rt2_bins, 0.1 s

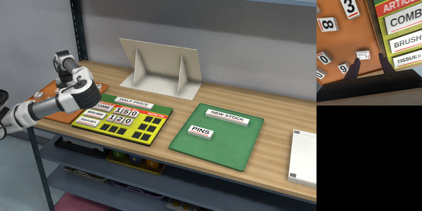R 595 157 948, 1 0 -100, 41 -91 0, 54. Base. Camera 103 -1171 1801, 51 67 -55, 79 -61 -1

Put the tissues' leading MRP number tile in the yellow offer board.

0 126 132 125 128 128 121 130 128 128 128
